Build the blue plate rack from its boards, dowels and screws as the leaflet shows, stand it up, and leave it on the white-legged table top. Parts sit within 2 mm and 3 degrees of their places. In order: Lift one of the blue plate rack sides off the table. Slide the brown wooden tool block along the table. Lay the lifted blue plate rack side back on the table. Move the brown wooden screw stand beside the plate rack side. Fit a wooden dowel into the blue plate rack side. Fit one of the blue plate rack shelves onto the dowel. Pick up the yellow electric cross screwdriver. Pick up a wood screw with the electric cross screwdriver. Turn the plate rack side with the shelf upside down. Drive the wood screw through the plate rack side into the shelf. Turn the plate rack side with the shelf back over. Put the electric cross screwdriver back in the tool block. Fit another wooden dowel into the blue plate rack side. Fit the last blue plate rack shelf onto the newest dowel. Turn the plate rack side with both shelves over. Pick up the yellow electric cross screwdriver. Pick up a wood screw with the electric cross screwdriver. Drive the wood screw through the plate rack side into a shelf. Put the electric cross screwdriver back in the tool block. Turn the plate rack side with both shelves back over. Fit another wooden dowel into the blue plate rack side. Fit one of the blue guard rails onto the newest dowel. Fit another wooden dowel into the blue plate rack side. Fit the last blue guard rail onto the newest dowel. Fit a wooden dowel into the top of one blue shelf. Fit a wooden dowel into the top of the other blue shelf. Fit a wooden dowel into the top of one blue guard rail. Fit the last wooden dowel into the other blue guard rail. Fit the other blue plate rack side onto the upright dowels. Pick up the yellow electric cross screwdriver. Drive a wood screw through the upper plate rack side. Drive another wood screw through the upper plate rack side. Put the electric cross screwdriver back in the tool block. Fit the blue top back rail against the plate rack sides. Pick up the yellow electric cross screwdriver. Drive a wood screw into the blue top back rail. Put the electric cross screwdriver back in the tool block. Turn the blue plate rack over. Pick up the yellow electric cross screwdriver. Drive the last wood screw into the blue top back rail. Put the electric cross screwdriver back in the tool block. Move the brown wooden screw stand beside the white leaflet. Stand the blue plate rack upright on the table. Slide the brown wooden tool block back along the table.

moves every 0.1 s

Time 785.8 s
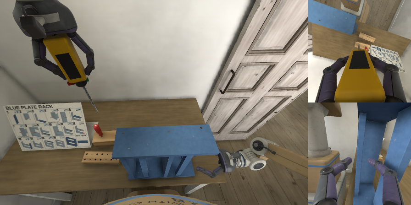C548 R548640291400499496496497600039t500473646i500528646e615590263 L451547318498600499407498462035t500525645i500474646e421481273

R498481499e497480504 L499481498e502482503
R498485499e494480508 L499486499e498483504
hold
hold
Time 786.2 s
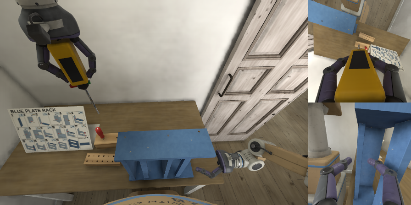C548 R547642291400499496496497600039t500473646i500528646e614590265 L451550318498600498407498463035t500525645i500474646e420481274

hold
hold
hold
B499499500
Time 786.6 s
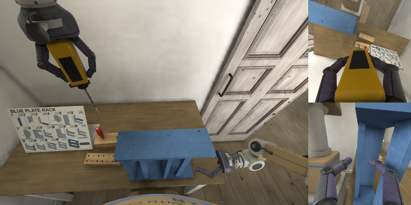C548 R547642291400499496496497600039t500473646i500528646e614590264 L451549318498600498407498463035t500525645i500474646e420481274

B496494496
B489486490
B483477483
B477470478
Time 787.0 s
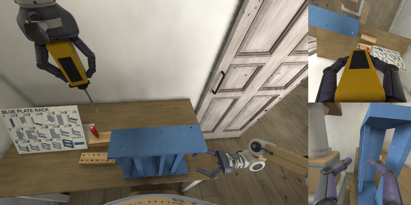C548 R548641290400499496496497600039t500473646i500528646e614589265 L452549317499600498407498462035t500525645i500474646e419481273

B473466475
B471463472
B470461471
B472464473
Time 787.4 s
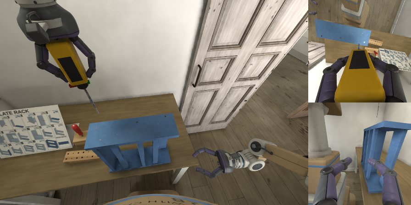C548 R547642291400499496496497600039t500473646i500528646e614590264 L451549318498600499407498463035t500525645i500474646e420481273

B476469477
B481475482
B486482487
B493491493
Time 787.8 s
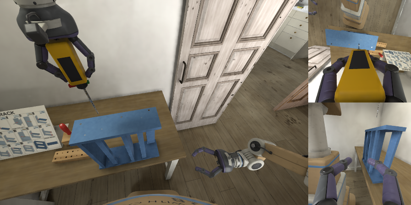C548 R546642292400499496496497600039t500473646i500528646e612590266 L450549319498600499407498462035t500525645i500474646e418481275

B501492493
L497498500 B510482485
B517469474
B521460467
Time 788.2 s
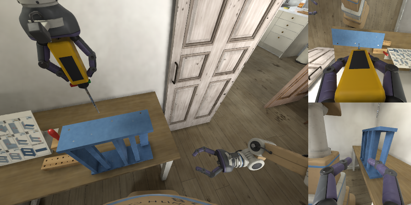C548 R549641292400500496496497600039t500473646i500528646e614590266 L452549319499600498407499462035t500525645i500474646e421481272

B524454462
B523455462
B519462468
B513475478
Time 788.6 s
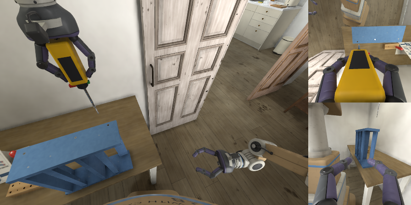C549 R546642290400499496496497600039t500473646i500528646e610589263 L450549317498600498407497463035t500525645i500474646e416481270

B506489490
hold
hold
hold
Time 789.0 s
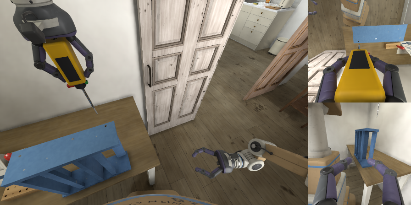C548 R547641291400499496496497600039t500473646i500528646e615590264 L450549318499600499407499462035t500525645i500474646e420481274

hold
hold
hold
hold
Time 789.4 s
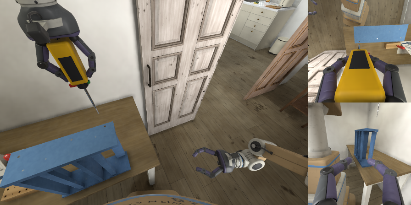C548 R547642291400499496496497600039t500473646i500528646e613590264 L451549318498600498407498463035t500525645i500474646e420481273

hold
hold
L499488499
L499483499e515490489
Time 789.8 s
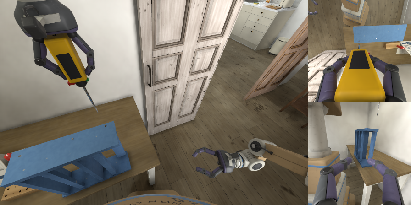C548 R548641291400499496496497600039t500473646i500528646e614590264 L451546318499600498407498462035t500525645i500474646e422480273

L499503498e502494493
L497528497e485506505
L495541498e479515514
L496541499e482518517
